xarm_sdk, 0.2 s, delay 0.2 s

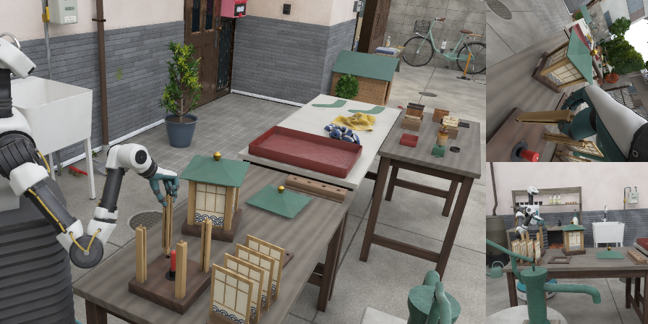R 455 -293 1009, 20 -28 -94, 84 54 2, 18, tips 15 30 124, 24 64 125, 6 63 126, -10 38 59, -21 40 54. Base. Camera -75 -1528 1758, 51 76 -40, 85 -52 8
arm.set_servo_cartesian([455.2, -293.1, 1008.8, 178.9, 20.0, 122.2])
arm.set_gripper_position(162)
arm.move_thumb(15.5, 30.3, 124.4)
arm.move_index(23.9, 63.8, 125.0)
arm.move_middle(6.1, 63.2, 125.6)
arm.move_ring(-9.6, 38.0, 59.1)
arm.move_little(-21.3, 39.7, 54.0)
base.move(0.0, 0.0, 0.0)

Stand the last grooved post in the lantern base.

arm.set_servo_cartesian([457.0, -293.1, 1009.1, 178.9, 20.0, 122.2])
arm.set_gripper_position(32)
arm.move_thumb(16.4, 47.3, 119.2)
arm.move_index(22.8, 56.3, 122.6)
arm.move_middle(6.1, 53.8, 122.1)
arm.move_ring(-9.8, 38.2, 59.6)
arm.move_little(-20.9, 39.7, 54.1)
base.move(0.1, 0.1, 0.0)
